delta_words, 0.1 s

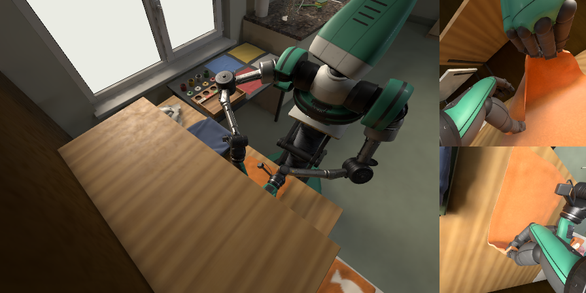R -8 838 386, -56 57 -60, 66 74 8, 0, tips 15 42 124, 21 49 125, 5 51 125, -12 47 122, -28 49 110. L 97 891 287, -48 66 -57, 42 75 51, 73, tips 15 -2 125, 21 -90 126, 4 -90 125, -13 -92 122, -27 -92 108. Base. Camera 949, -5 81 58, 100 6 0

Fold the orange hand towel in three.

R right 6 down 2 away 10 tipaway 1 tipright 1t507545471i497473485m500487493r500500500l500500500 L near 1 cw 1 close 1t500499500i500500500m500500500r500501500l500499500
